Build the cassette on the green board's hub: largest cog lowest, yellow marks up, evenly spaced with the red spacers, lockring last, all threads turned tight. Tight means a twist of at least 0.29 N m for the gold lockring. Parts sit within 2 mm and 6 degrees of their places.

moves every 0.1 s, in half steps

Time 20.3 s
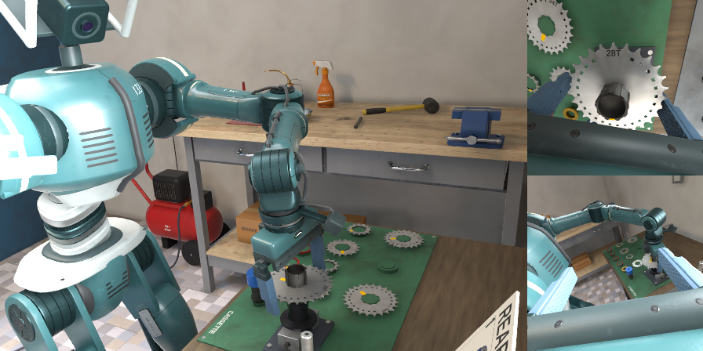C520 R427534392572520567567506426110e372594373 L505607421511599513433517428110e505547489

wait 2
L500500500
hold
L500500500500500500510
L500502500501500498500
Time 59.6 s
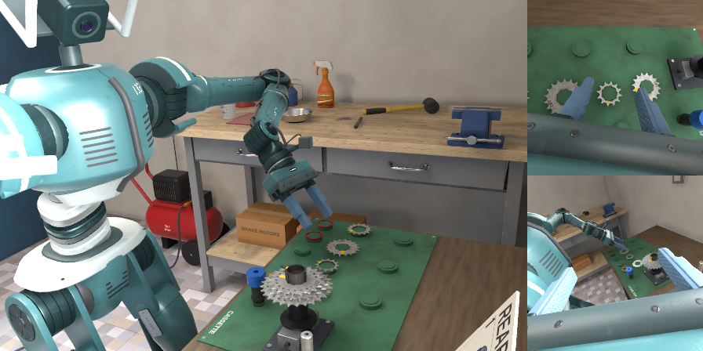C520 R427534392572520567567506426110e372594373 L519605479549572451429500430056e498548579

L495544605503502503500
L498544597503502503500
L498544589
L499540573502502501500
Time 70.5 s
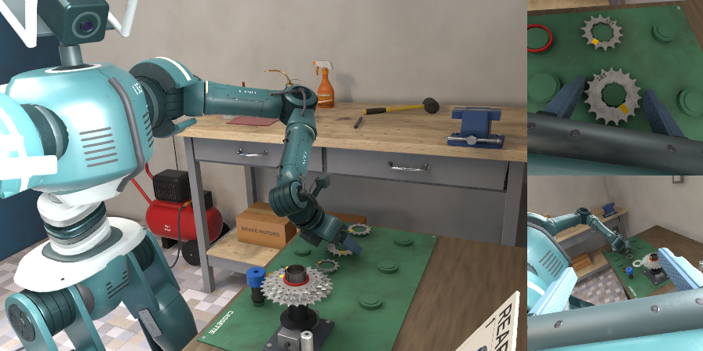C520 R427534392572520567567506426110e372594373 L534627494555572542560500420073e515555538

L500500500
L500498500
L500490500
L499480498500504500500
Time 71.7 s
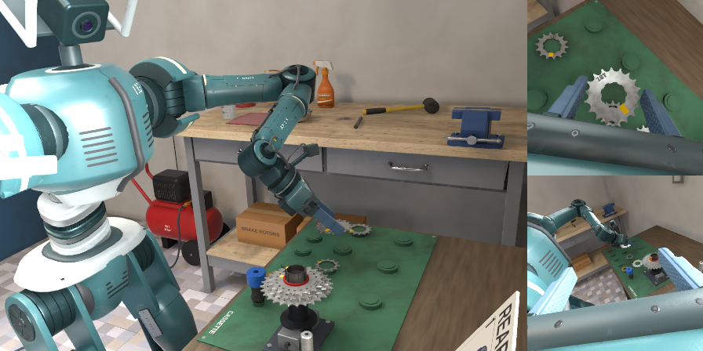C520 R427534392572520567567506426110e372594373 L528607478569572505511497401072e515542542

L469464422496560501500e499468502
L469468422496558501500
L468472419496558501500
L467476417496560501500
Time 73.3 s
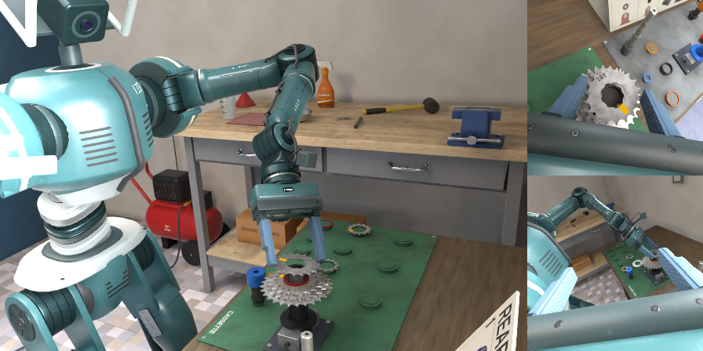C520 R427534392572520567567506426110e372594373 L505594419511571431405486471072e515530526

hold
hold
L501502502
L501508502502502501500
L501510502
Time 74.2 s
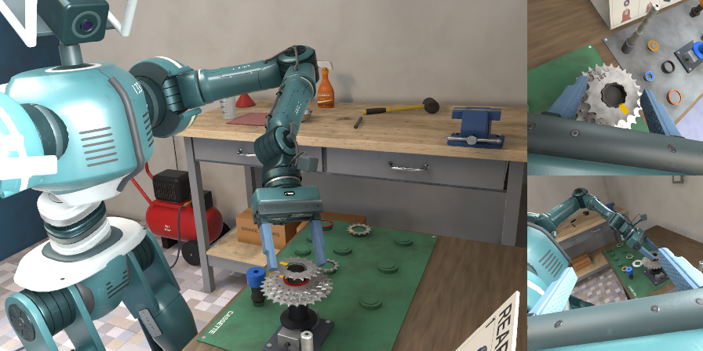C520 R427534392572520567567506426110e372594373 L505596419510572431405486471072e516531526

L498502499
L496502499
L496502499502500494500
L498502501503500489500
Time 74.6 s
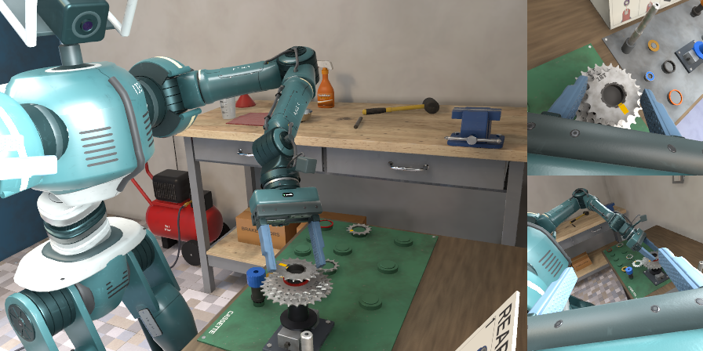C520 R427534392572520567567506426110e372594373 L505596419511572431405487471072e516531525

L498502501504500487500
L498502501505500489500e498490487
L500504500505500491500
L500506500502500492500
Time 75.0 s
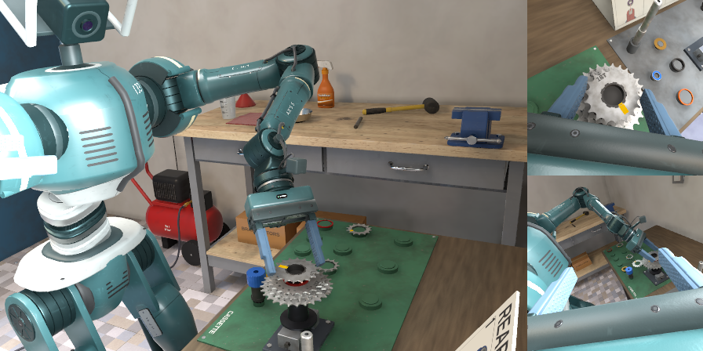C520 R427534392572520567567506426110e372594373 L505597419518573434404497471072e515530522

L499508502
L499508502
L499510502
L500510500
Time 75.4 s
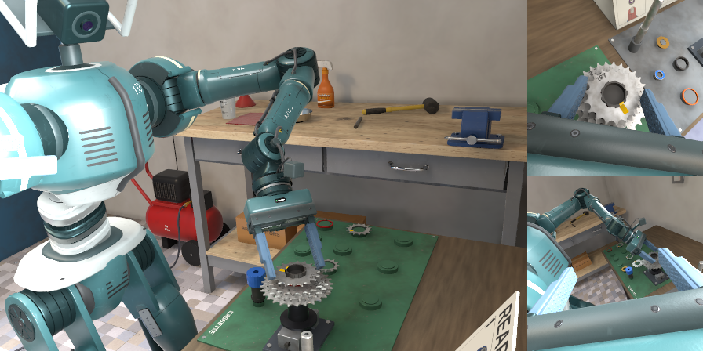C520 R427534392572520567567506426110e372594373 L505599419520572434404499471072e515532522

L500510500
L499506502
L500504500
hold
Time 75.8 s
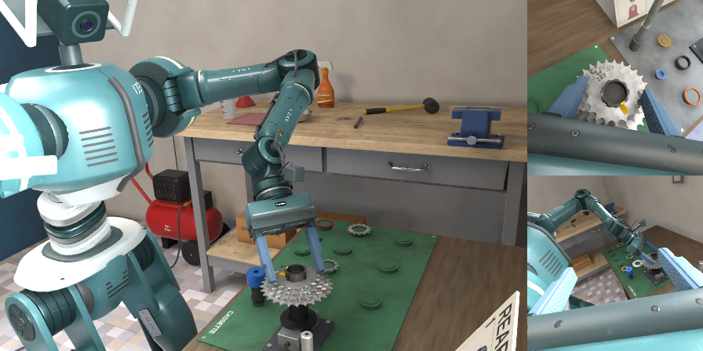C520 R427534392572520567567506426110e372594373 L505600419520572434404499471072e516533522

hold
L500502500502502501515
hold
L500500500500500500500
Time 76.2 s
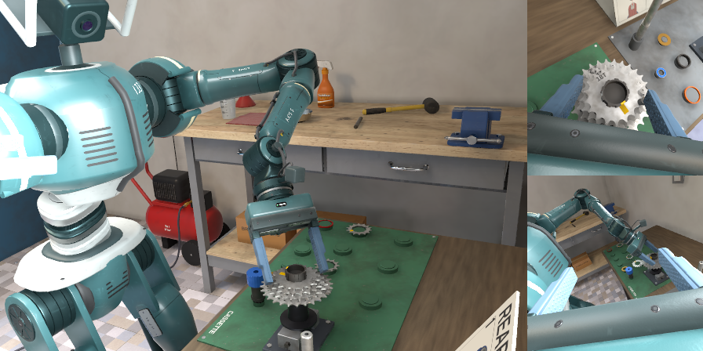C520 R427534392572520567567506426110e372594373 L505600419519573434404499472082e515532521

hold
hold
L502494509
L504486520500498500500
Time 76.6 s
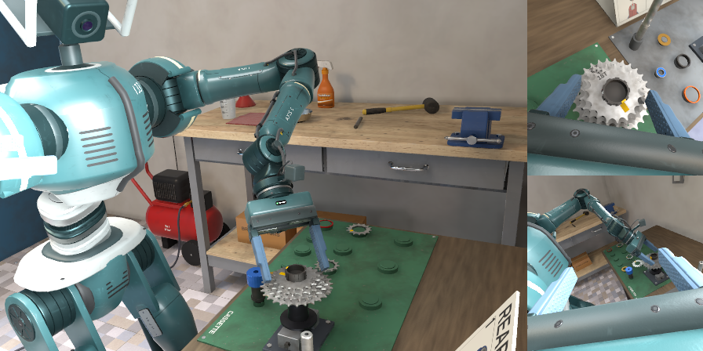C520 R427534392572520567567506426110e372594373 L505599420519573434404499471087e516532522

L509480538500496500500
L512480558500494500500
L517484581501490498500
L522492601500486500469
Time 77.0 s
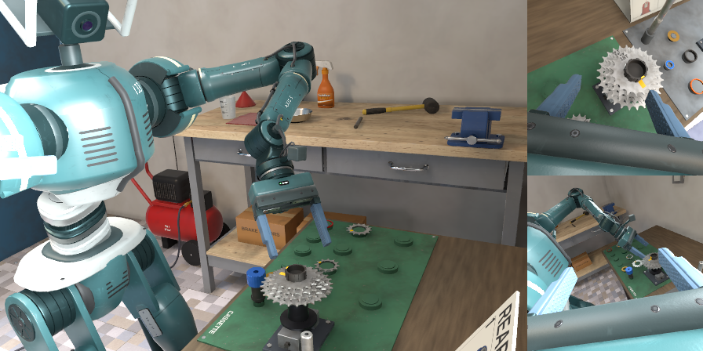C520 R427534392572520567567506426110e372594373 L508596435524573435406500465087e515529535

L524500612500486500500
L525508616502486501500
L525514618502484501500
L525518618502484501500
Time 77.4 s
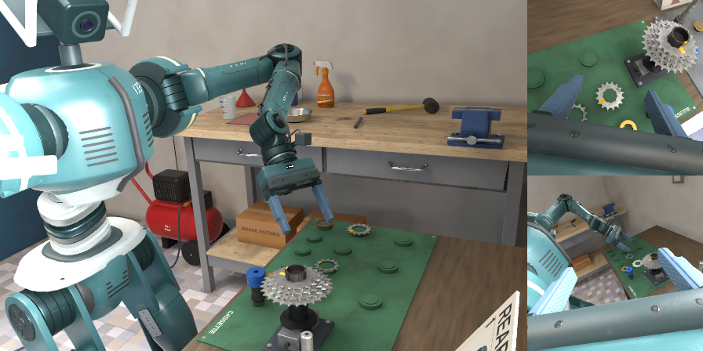C520 R427534392572520567567506426110e372594373 L513597461531573439411499455079e509532561

L525524618502484499500
L525528616502484499500
L525532616502484501500
L523532616502484501500
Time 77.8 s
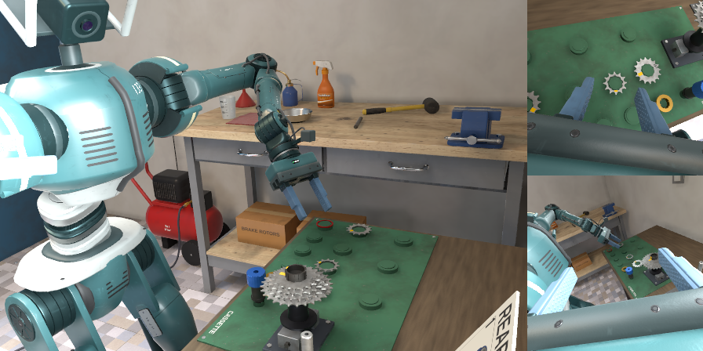C520 R427534392572520567567506426110e372594373 L519603486538573444417500444056e492539585

L523536616502484501500
L524538614502484501500
L524540608500484500500e410514550
L522542601500484500500e427498532
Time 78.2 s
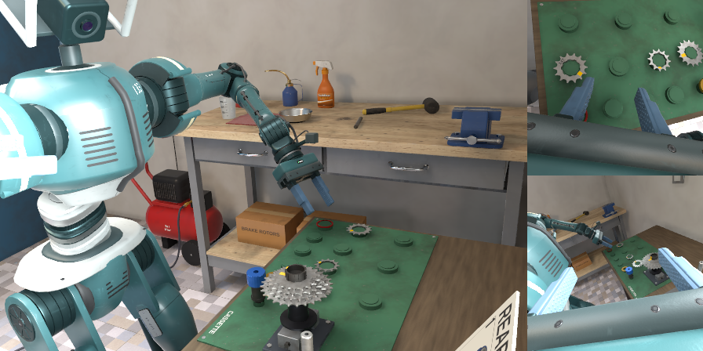C520 R427534392572520567567506426110e372594373 L524612510544574449424500435056e470545600

L517542587502488501500e450490520
L516534565502492501500e469490512
L511528547502494501500e486490506
L506522529e497490503
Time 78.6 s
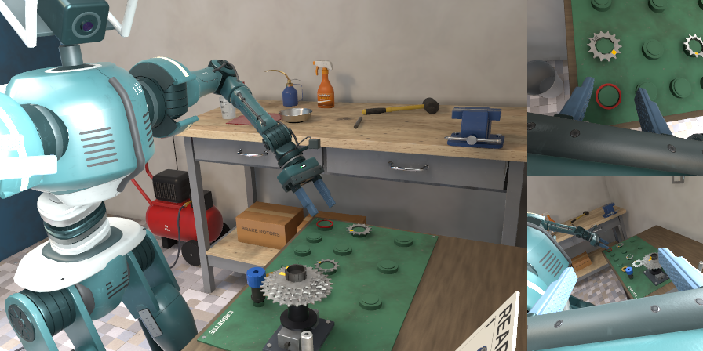C520 R427534392572520567567506426110e372594373 L526619523547574452428500430056e462543603

L504512516e500494500
Le500498500
hold
hold
L502514492498500499500
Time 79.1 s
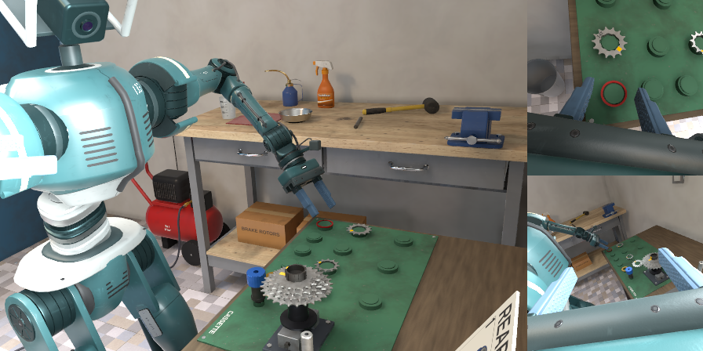C520 R427534392572520567567506426110e372594373 L527620525547574452428500430056e462542603

L503528489
L505530491
L502526494500498500500
L501518496
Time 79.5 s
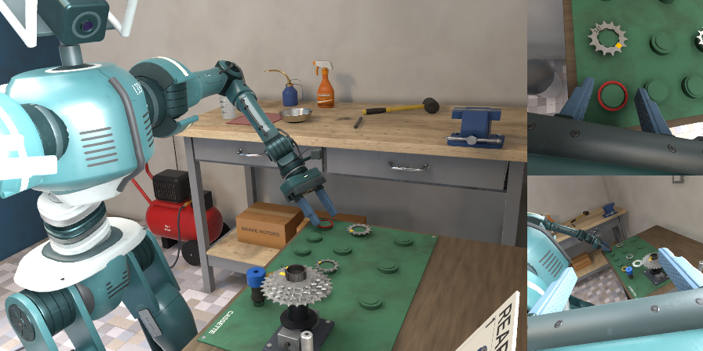C520 R427534392572520567567506426110e372594373 L527625523547574452428500430056e467544602

L501508498500500500477
hold
hold
hold
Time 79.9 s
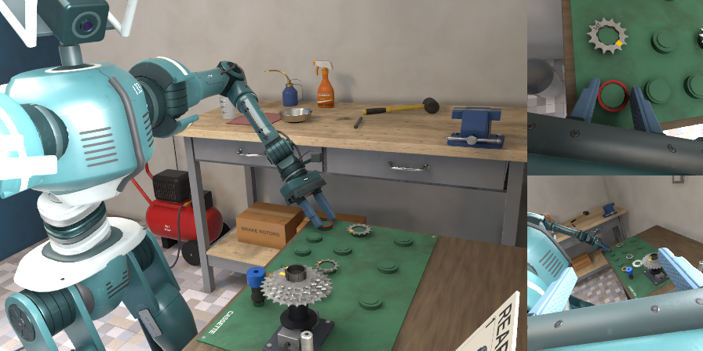C520 R427534392572520567567506426110e372594373 L527627523547574452429500430041e468544601

hold
hold
L500500500500500500492
L500492500
L499480498
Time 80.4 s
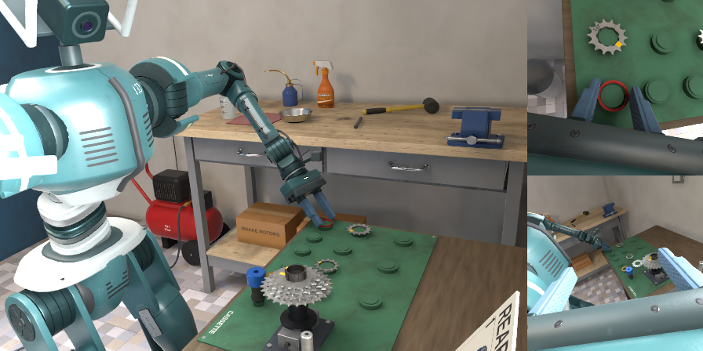C520 R427534392572520567567506426110e372594373 L527625522547574452429500430040e467544601

L497464489
L494452477498500499500
L491442455498498501500
L487438433497498503500
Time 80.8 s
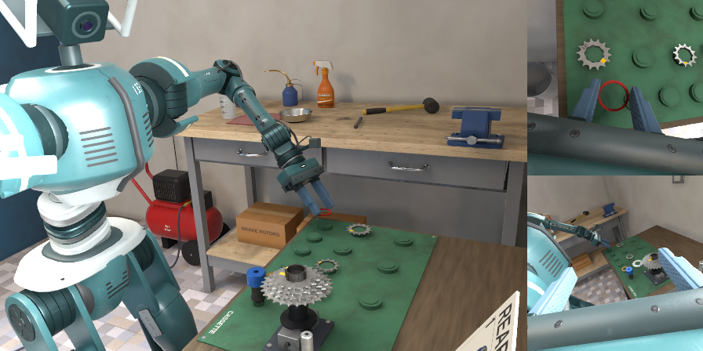C520 R427534392572520567567506426110e372594373 L526614515547573451429499429040e466543602

L483440413497500503500
L480446400497500503500
L478454393497500503500
L477458391495500503500
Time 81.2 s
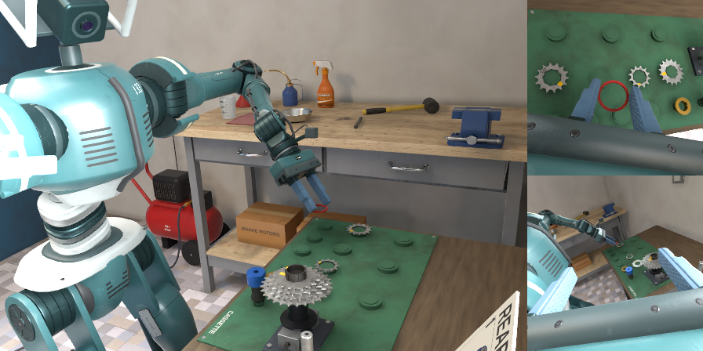C520 R427534392572520567567506426110e372594373 L521603493545574450429495429040e481543594

L477464389
L477470389497498503500
L476474386497498503500
L476476386495500503500
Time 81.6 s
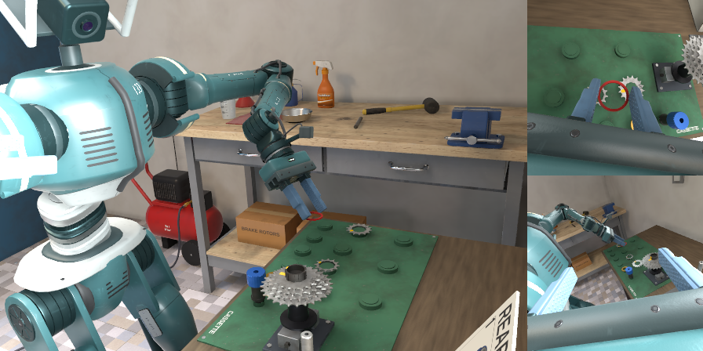C520 R427534392572520567567506426110e372594373 L516597468544573449430492429040e503543573

L475478384495500503500e568490374
L475482384497500503500
L474486386497500503500
L476488386495500503500
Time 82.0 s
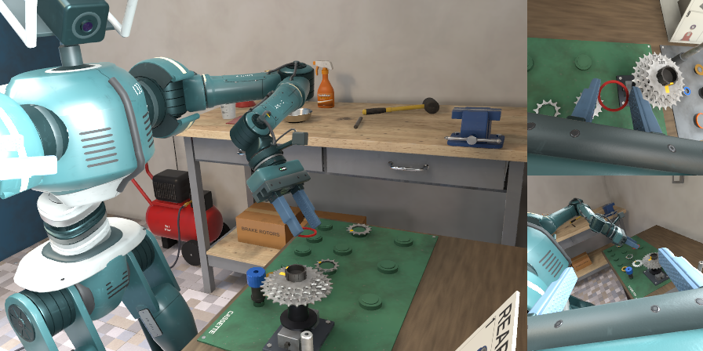C520 R427534392572520567567506426110e372594373 L511593443543573447431489429040e515542544

L476492394497500503500
L479496406497500503500
L484502422
L487504440498500501500
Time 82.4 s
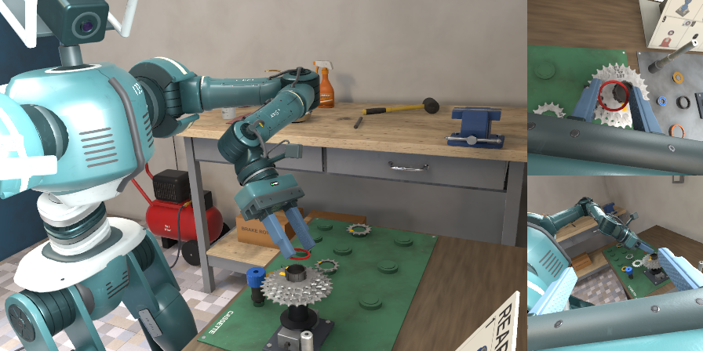C520 R427534392572520567567506426110e372594373 L507593424542573446431487429040e516543522

L493504462
L496504480
L498504491
hold
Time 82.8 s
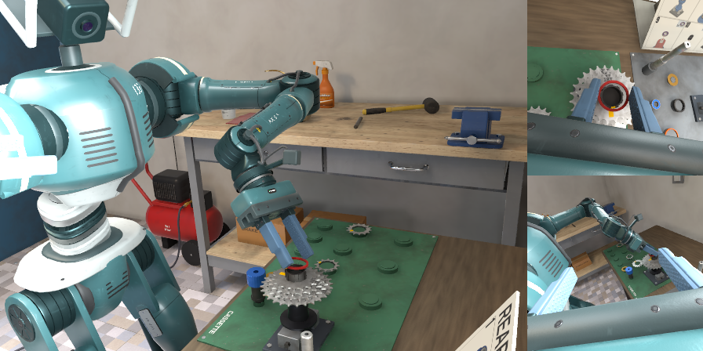C520 R427534392572520567567506426110e372594373 L506594419542573445431486429040e515544516

L500500500
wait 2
L502504501
L502510501502500501500
L502510501
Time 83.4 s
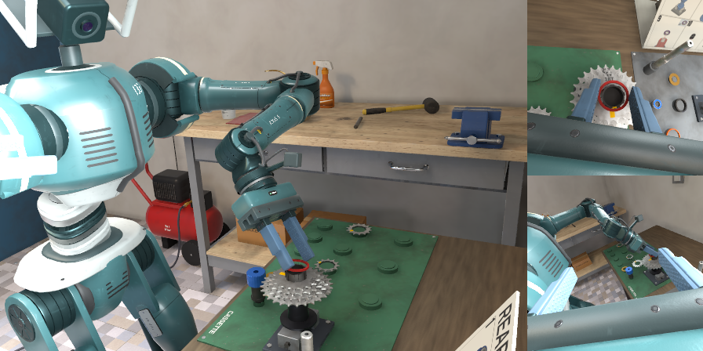C520 R427534392572520567567506426110e372594373 L506595420542573446431486429040e515544516

L500506500502502501500
hold
L498502499500500500500
L499502498
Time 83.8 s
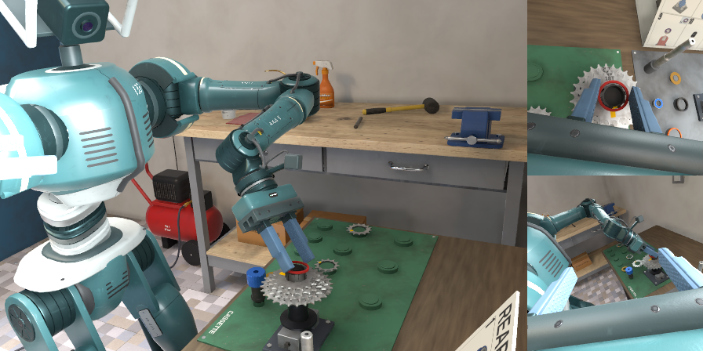C520 R427534392572520567567506426110e372594373 L506596419541574446431487429040e515545516

L497502497
L499500498503500497500
L498500499509500492500
L498502499511500491500
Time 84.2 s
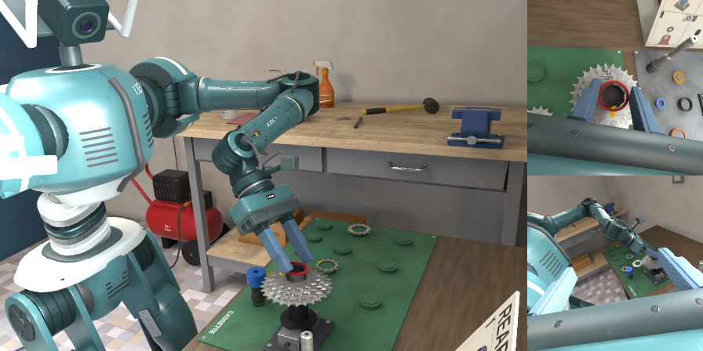C520 R427534392572520567567506426110e372594373 L506596419544574449431492429040e515544514

L500504500509500490500
L500504500509500492500
L500506500506500494500
L500510500503500497500
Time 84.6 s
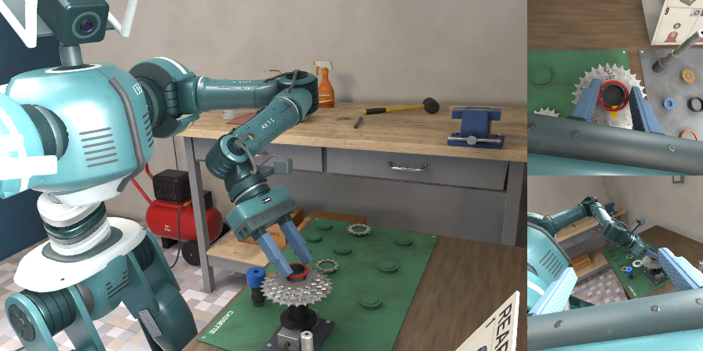C520 R427534392572520567567506426110e372594373 L506597419548574453430500428040e514543510

L500510500
L500510500
L500510500
hold
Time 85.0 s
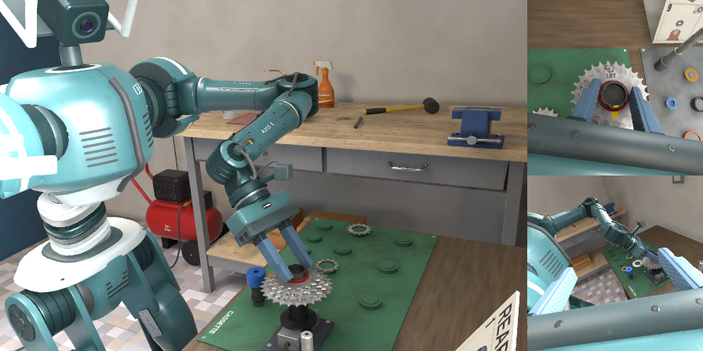C520 R427534392572520567567506426110e372594373 L506599419548574453430500428040e514544510

L500502500
hold
hold
L500502500500500500517
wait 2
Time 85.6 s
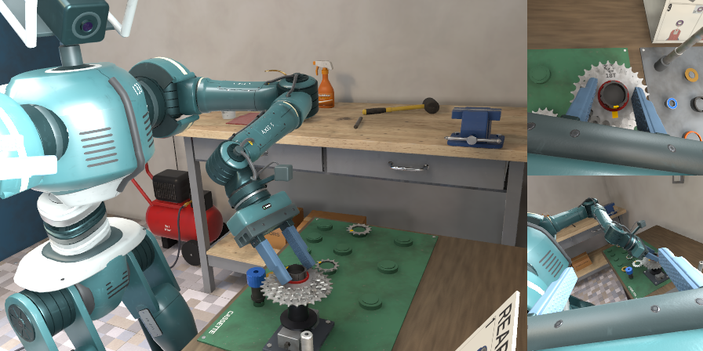C520 R427534392572520567567506426110e372594373 L506599419548574453430500428052e514544510

hold
L501496504502500501523
L502486513
L507478525500504500500
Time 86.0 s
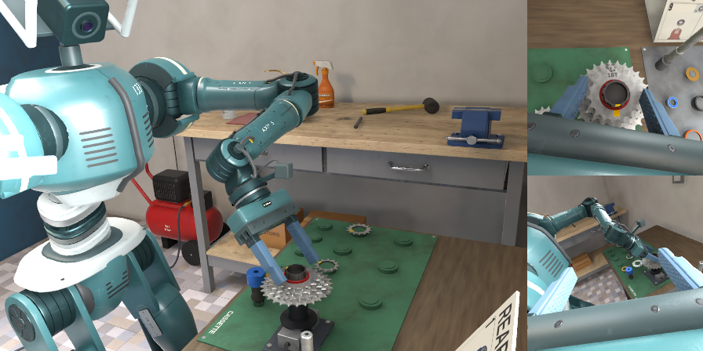C520 R427534392572520567567506426110e372594373 L506598420548575454430500428074e514543511

L510474543499508498500
L514478563499512498500
L519492583498516499500
L520516592498520499500
